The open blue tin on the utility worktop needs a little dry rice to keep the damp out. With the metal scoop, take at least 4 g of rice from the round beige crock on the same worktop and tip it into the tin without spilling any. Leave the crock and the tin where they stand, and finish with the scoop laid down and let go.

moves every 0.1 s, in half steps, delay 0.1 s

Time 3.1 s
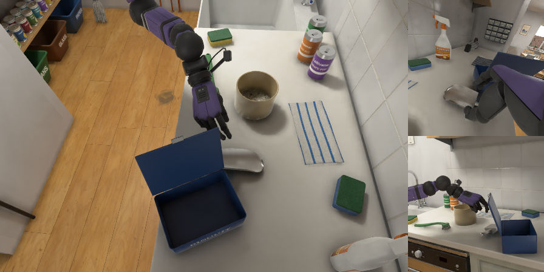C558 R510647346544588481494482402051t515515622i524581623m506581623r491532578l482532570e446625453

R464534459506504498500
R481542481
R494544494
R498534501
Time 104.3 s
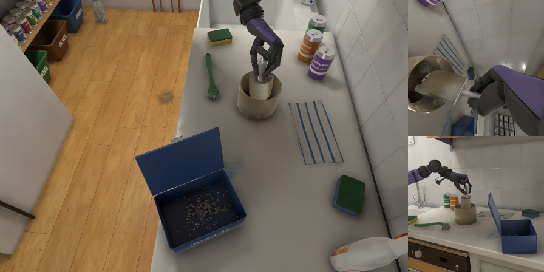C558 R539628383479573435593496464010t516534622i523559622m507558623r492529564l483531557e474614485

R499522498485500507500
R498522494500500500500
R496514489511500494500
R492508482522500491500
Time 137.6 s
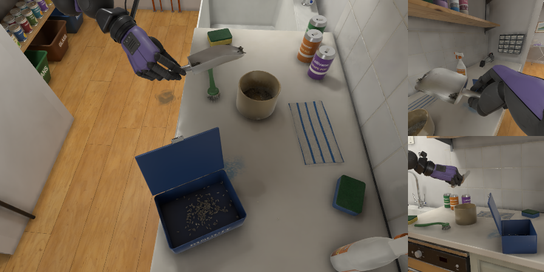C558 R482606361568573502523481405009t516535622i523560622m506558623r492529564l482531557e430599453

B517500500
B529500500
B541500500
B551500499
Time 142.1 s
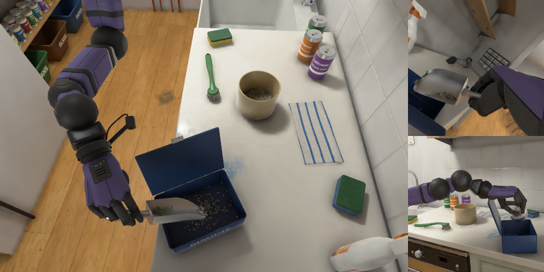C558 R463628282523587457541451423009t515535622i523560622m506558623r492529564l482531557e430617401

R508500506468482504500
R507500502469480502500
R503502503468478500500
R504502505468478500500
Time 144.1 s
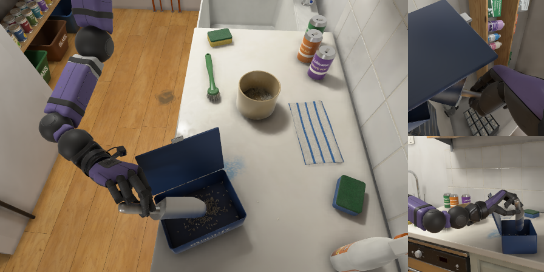C558 R467627285548542423564423499009t514535622i523559622m506559623r492529564l482531557e422612394

R501500502
hold
hold
hold
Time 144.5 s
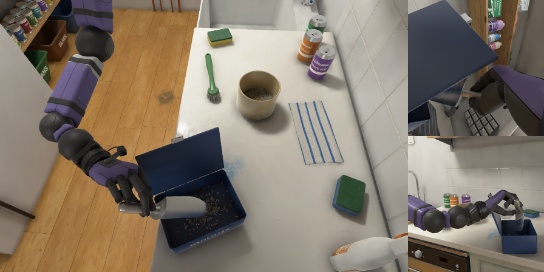C558 R467627285548542423564423499009t514535622i523559622m506559623r492529564l482531557e422612395

R497490497506504498500
R492478494512510498500
R487468494518514498500
R485460492522518497500
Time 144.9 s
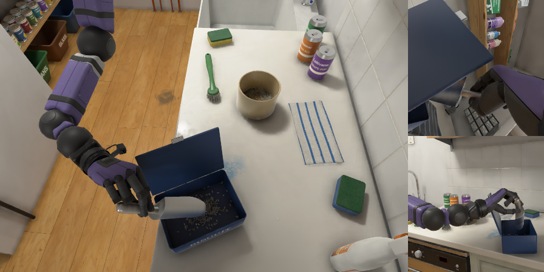C558 R466625284546545423564423493009t514535622i523559622m506559623r492529564l482531557e423614397

R487454492526522496500
R491454492528522497500
R504456494528518503500
R523454494526514510500
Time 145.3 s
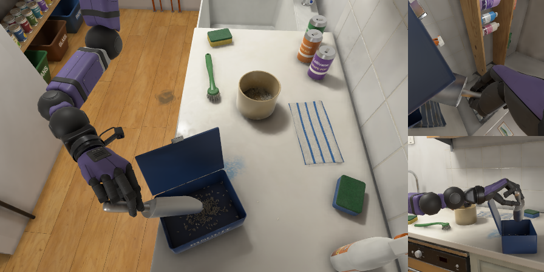C558 R464617283537558427560425471009t514535622i523559622m506559623r492529564l482531557e425617402

R559460502521504518500t505519492m499493497
R590466506515492527500
R606472510512484530500
R607472511510482530500
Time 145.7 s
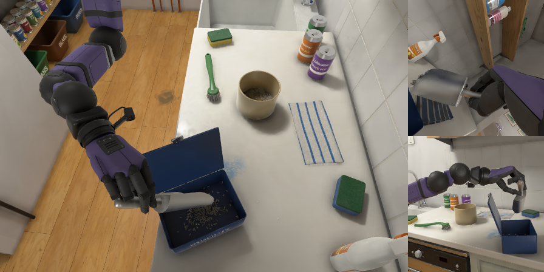C558 R474610283526572436567439458009t515535622i523559622m506559623r492529564l482531557e430615398

R606476514508482531500
R608476515506482532500
R609476517506484532500
R607476520508484531500
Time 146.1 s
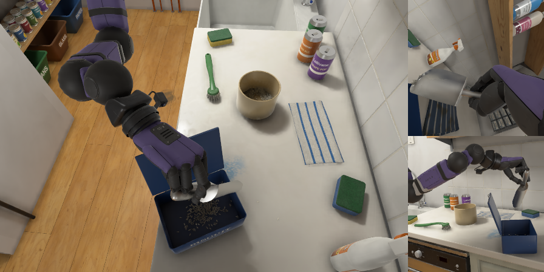C558 R496605286516581443584459464009t515535622i523559622m506559623r492529564l482531557e439608387

R606476522508484531500
R604476523507484529500
R597478525507484527500
R586478525504486526500
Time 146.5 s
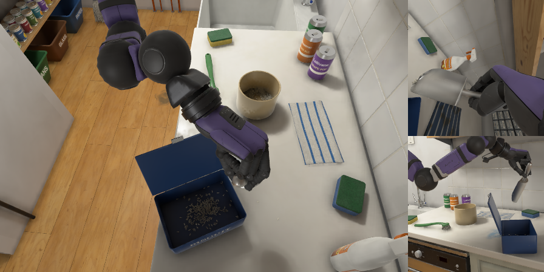C558 R518600290503586449594480473009t515535622i523560622m506558623r492529564l482531557e454597377

R568482520504490520500
R550486517504492513500
R524494509502496508500
hold
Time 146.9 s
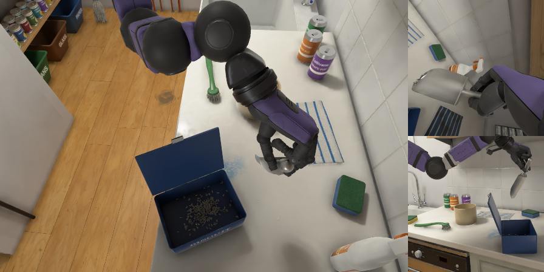C558 R532597295494587452598496480009t515535622i523560622m506558623r492529564l482531557e465587373

hold
hold
R500498500
B499500500
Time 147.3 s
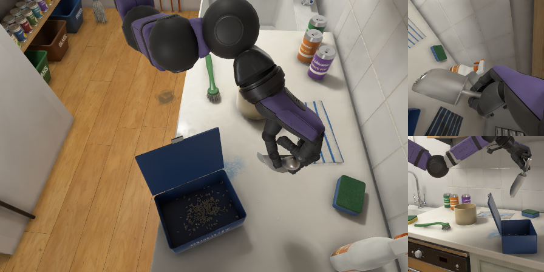C558 R533596295493587452598497481009t515535622i523560622m506558623r492529564l482531557e466586373

B494499500
B485499500
Rt503519492i499487496 B473500500
B462500500
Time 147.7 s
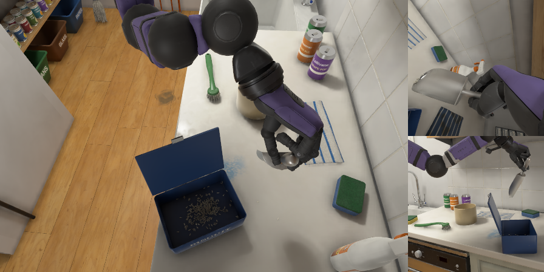C558 R533596298493587452598497481009t515535622i523560622m506558623r492529564l482531557e466586375

B452499500
B444499500
B437500500
B433500500
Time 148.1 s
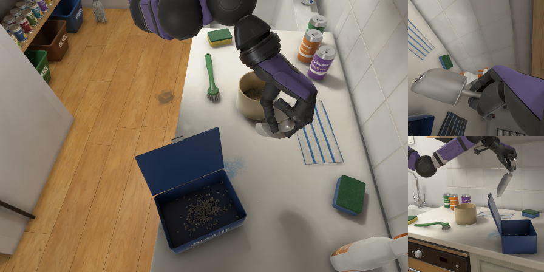C558 R535596316493587452598497481009t515535622i524559622m506558623r492529564l482531557e468586394

B431499500
B431499500
B434499501
B438499501
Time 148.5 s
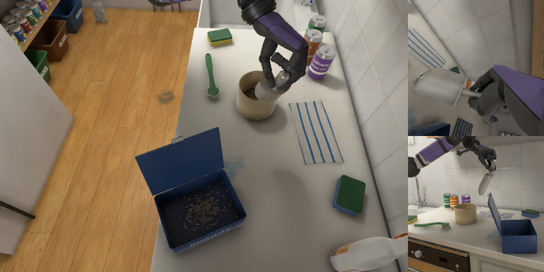C558 R538596345493587452598497481009t515535622i524559622m506558623r492529564l482531557e470586422

B445500500
B452500500
B462499500
B473500500
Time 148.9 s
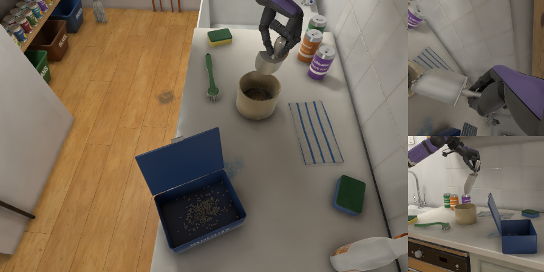C558 R540596369494587452598497481009t515535622i524559622m506558623r492529564l482531557e473586446

B485500500
hold
hold
hold
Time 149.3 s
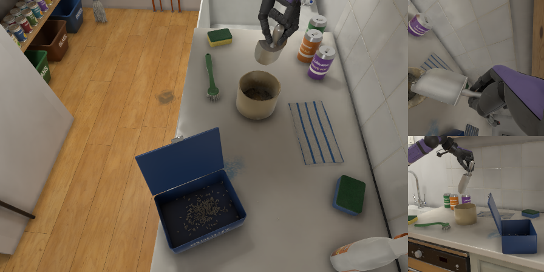C558 R540596377493587452598497481009t515535622i524559622m506558623r492529564l482531557e473586454

hold
hold
R503508503496494501500t502518493i497487496
R506516506492488501500
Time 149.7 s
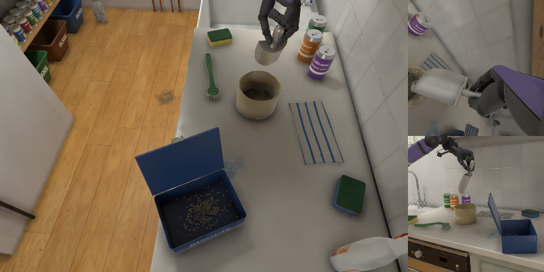C558 R541596376494587452598497481009t515535622i524559622m506558623r492529564l482531557e473586453

R510526511485482501500
R512530511483478499500
R510530511485480501500
R504520507490484501500
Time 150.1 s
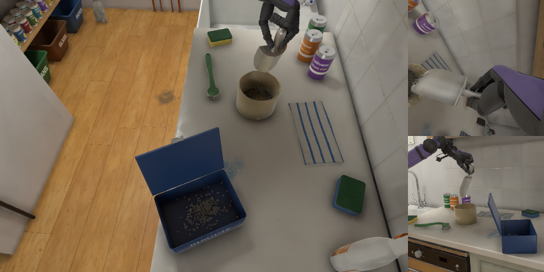C558 R543601378499583444600496493009t515534622i523559622m506558622r492529564l482531557e472592458

R503510503494492500500
R500504500
R501502502500500500500
R500498500
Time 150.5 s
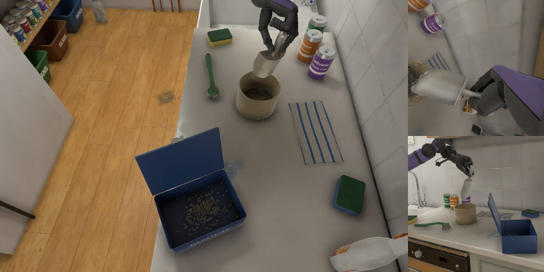C558 R544604379503580440600496500009t515534622i523559622m506558622r492529564l482531557e471595460

hold
hold
hold
R499500498
R501500497
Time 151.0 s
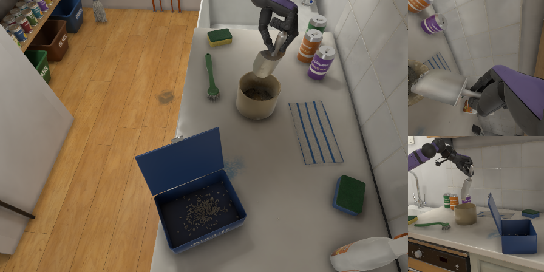C558 R544604379503580440600496500009t515534622i523559622m506558622r492529564l482531557e471595460

hold
hold
hold
R501510502496494499500
R500524506489488497500
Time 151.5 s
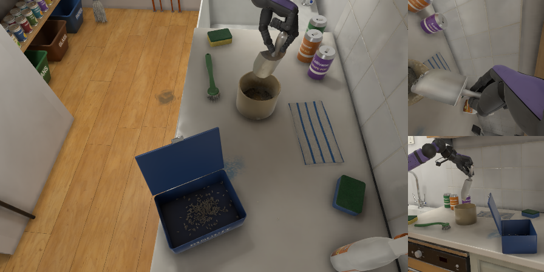C558 R544604378503580440600496500009t515534622i523559622m506558622r492529564l482531557e471595460

R499540511482482495500
R501550515477480493500
R498562513474478492500
R497570511472476492500
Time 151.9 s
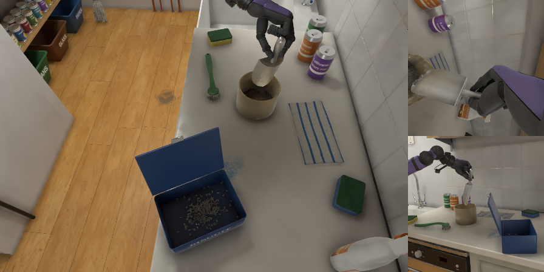C558 R544611380513572432599494512009t515534622i523559622m506558622r492529564l482531557e467602466

R499576504472480492500
R502578499475484494500
R501568496486490496500
R502550493497496499500
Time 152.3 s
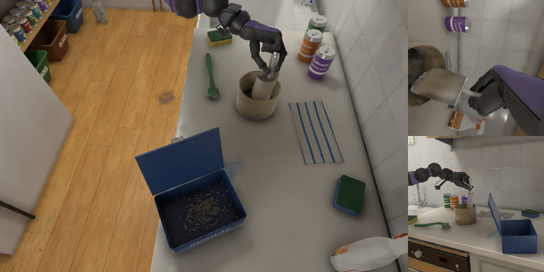C558 R545626381527557422596493527009t515534622i523559622m506558622r492529564l482531557e462610475

R505526488512500505500
R506508485523500507500
R506496479528504508500
R503502482528508508500
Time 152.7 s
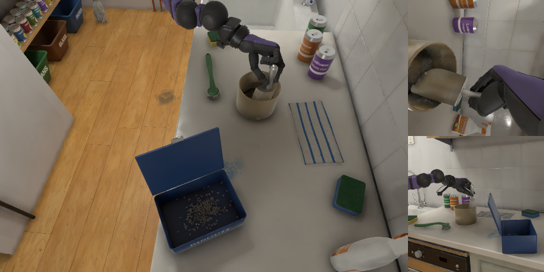C558 R545633379527562426596493529009t515534622i523559622m506558622r492529564l482531557e463608472

R503504484525512506500
R499504485523514507500
R498506488521518506500
R495504491516522503500
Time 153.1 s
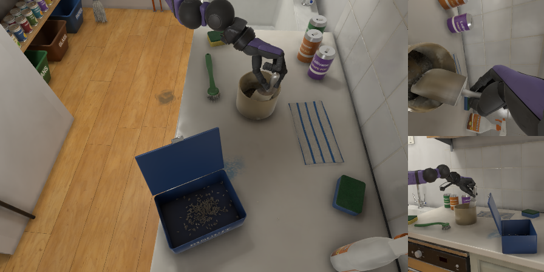C558 R545634375518576437598493520009t515534622i523559622m506558622r492529564l482531557e466601464

R493504498511526501500
R492502501508528499500
R492502502506530500500
R492500501504530499500
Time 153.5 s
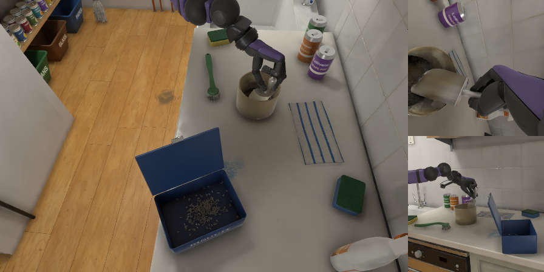C558 R544635375507582443600493502009t515534622i523559622m506558622r492529564l482531557e468602466

R490502503504530499500
R489502504504530501500
R491502505504528501500
R491502505504528501500
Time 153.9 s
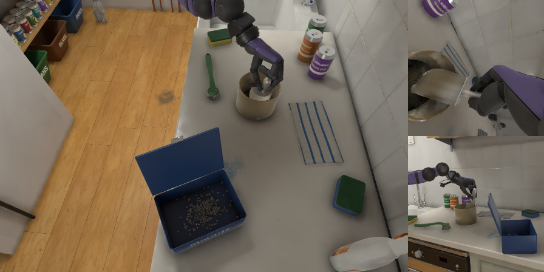C558 R541636375495584446598493480009t515534622i523559622m506558622r492529564l482531557e470606473

R489502506506530498500
R489500506504530499500
R490498508503528501500
R491490511499526503500
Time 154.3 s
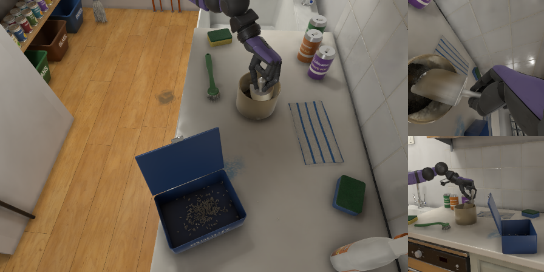C558 R539636376485586451591493460009t515534622i523559622m506558622r492529564l482531557e473608477

R494470519486522509500
R497458522475514514500
R504464518470498516500
R504482505470484516500
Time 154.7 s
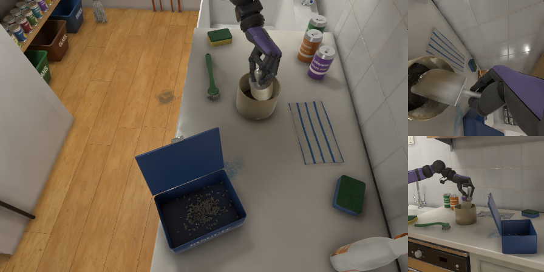C558 R537631380474581447585493447009t515534622i523559622m506558622r492529564l482531557e478608483

R504494501471478514500
R506496500470476512500
R504498501472478511500
R503504501476480510500
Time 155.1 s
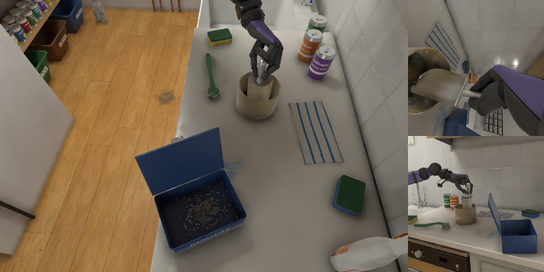C558 R538628380475565428592492461009t515534622i523559622m506558622r492529564l482531557e475613488

R500520500487488506500
R497534499496494501500
R501524497
R500510500
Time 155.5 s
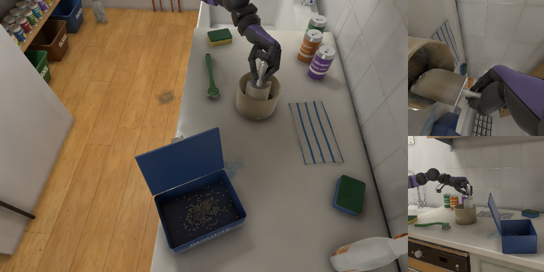C558 R539631380479555419595493471009t515534622i523559622m506558622r492529564l482531557e471615491

hold
R500500500
hold
hold
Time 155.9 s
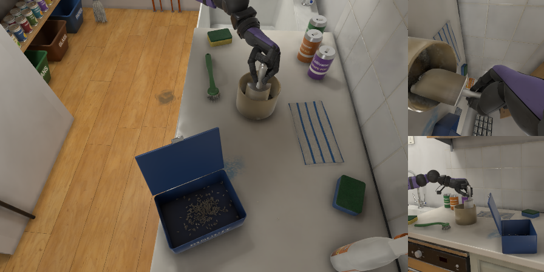C558 R539633379480556419595492471009t515534622i523559622m506558622r492529564l482531557e471615491

R498498492510500499500
R497498484522500495500
R493498479527502491500
R492502482529504491500
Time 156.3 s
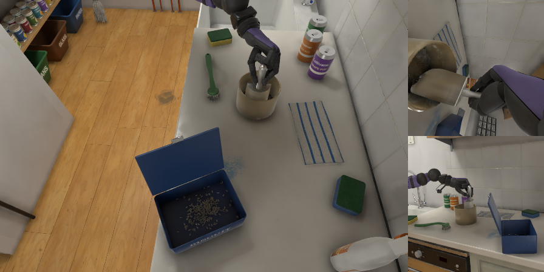C558 R538632378481561423595493470009t515534622i523559622m506558622r492529564l482531557e471614488

R493504484529506491500
R493504485527508491500
R493508492523514493500
R495506497516520493500
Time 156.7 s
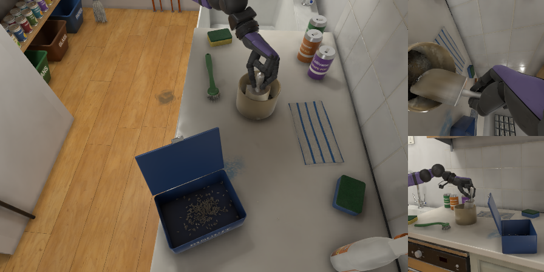C558 R537634375482576438593493465009t515534622i523559622m506558622r492529564l482531557e472610481

R497504505513524494500
R497504509509526495500
R497504511509528495500
R495504512507528496500
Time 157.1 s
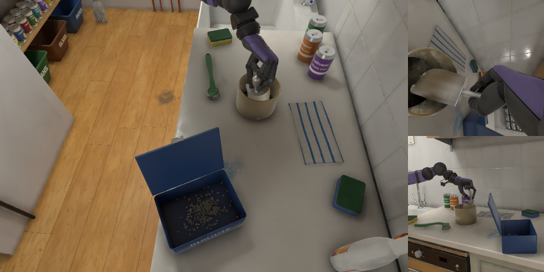C558 R536635376477583449586493450009t515534622i523559622m506558622r492529564l482531557e475608480

R496496514504526499500
R499488517499524503500
R502472518489518512500
R502460518480514521500
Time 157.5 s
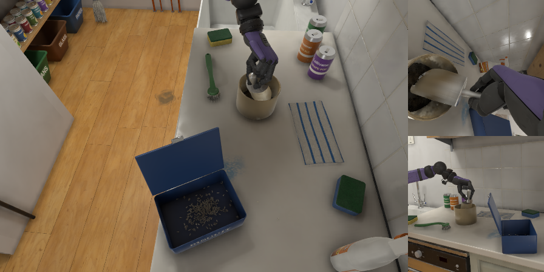C558 R535635379470585456575493434009t515534622i523559622m506558622r492529564l482531557e481606482

R501466516475514525500
R499482511475518527500
R496496508477520526500
R499496504477518526500
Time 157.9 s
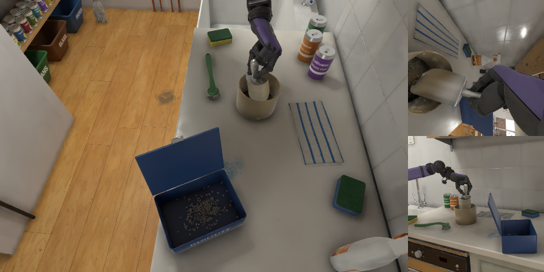C558 R534629382452571449568494427009t515534622i523559622m506558622r492529564l482531557e490603485

R499508503480516521500
R500516500486512515500
R497522497497506503500
R492520494506502494500
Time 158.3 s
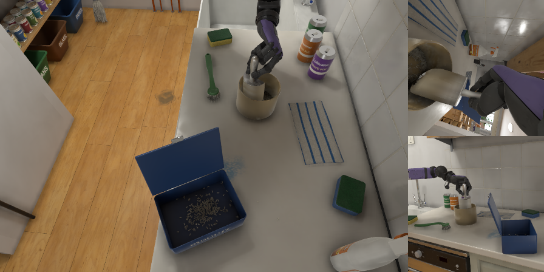C558 R533629383437556446561493421009t515534622i523559622m506558622r492529564l482531557e497598486

R487514492512500486500
R486504488516500478500
R483502487517500475500
R484504489518500477500
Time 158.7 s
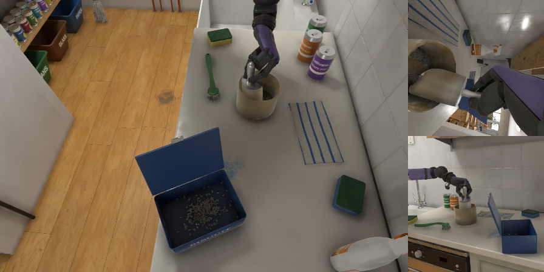C558 R531633382442565451559493420009t515534622i523559622m506558623r492529564l482531557e494599485

R486508490518500477500
R488510489520500477500
R489512491520500477500
R491512492517500475500
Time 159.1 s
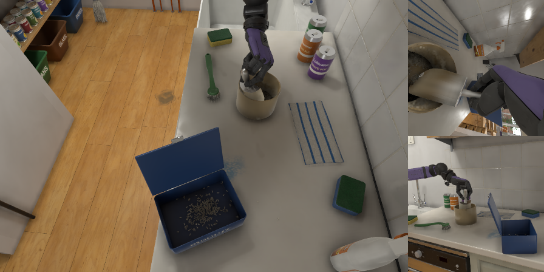C558 R528635380454580461558494419009t514535622i523559622m506558623r492529564l482531557e489601482

R494516494517500475500
R497520497517500475500
R500522500518498477500
R501524502518498477500
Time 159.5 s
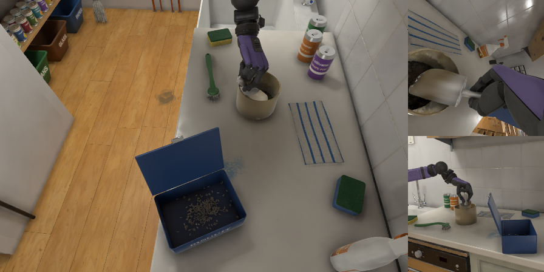C558 R528638379469591472557494418009t514534622i523559622m506558623r492529564l482531557e483604479

R495524497517500475500
R490526495517500475500
R487526494515500480500
R492520496512500486500
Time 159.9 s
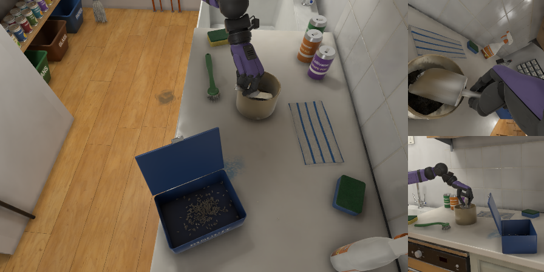C558 R528643379485598484557495418009t515535622i523559622m506558623r492529564l482531557e475607478

R496510499508500491500
R498504501503500495500
hold
hold
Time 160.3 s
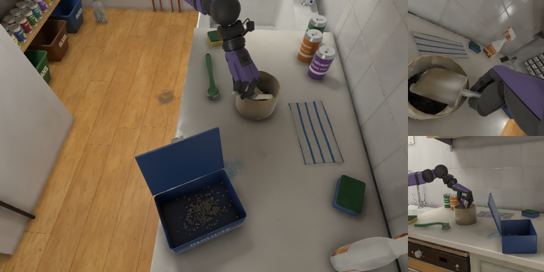C558 R527646379492599490556496417009t515535622i523559622m506558622r492529564l482531557e471608476

hold
hold
hold
hold
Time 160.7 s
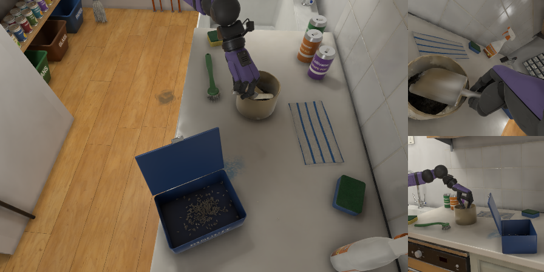C558 R527646379492599490556496417009t515535622i523559622m506558622r492529564l482531557e471608477

hold
hold
hold
hold
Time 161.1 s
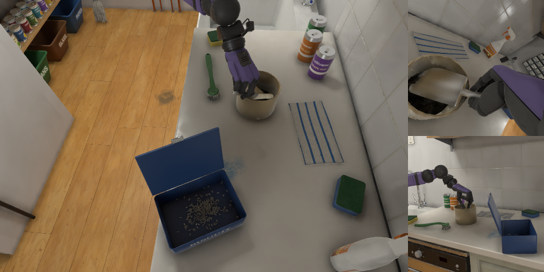C558 R527646379492599490556496417009t515535622i523559622m506558622r492529564l482531557e471608477

hold
hold
hold
hold
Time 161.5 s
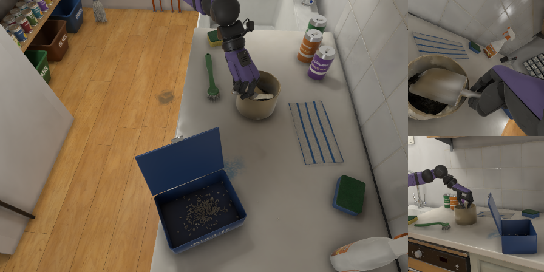C558 R527646379492599490556496417009t515535622i523559622m506558622r492529564l482531557e471608477

hold
hold
hold
hold
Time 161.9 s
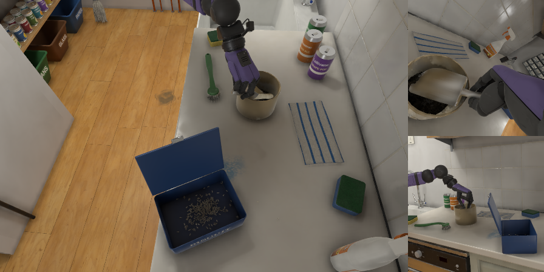C558 R527646379492599490556496417009t515535622i523559622m506558622r492529564l482531557e471608477

hold
hold
hold
hold
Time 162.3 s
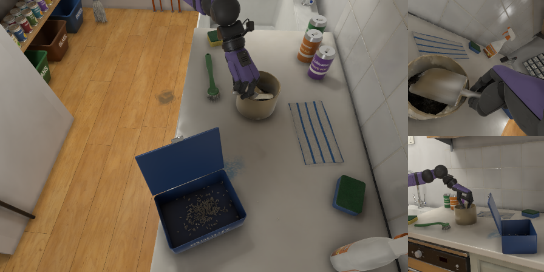C558 R527646379492599490556496417009t515535622i523559622m506558622r492529564l482531557e471608477

hold
hold
hold
hold
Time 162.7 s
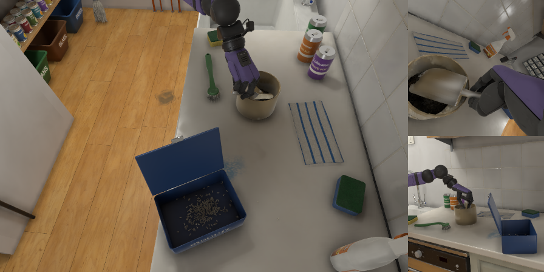C558 R527646379492599490556496417009t515535622i523559622m506558622r492529564l482531557e471608477

hold
hold
hold
hold
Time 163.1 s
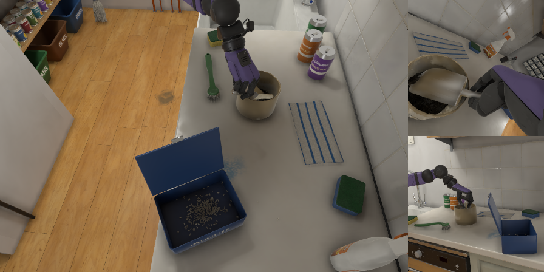C558 R527646379492599490556496417009t515535622i523559622m506558622r492529564l482531557e471608477

hold
hold
hold
hold
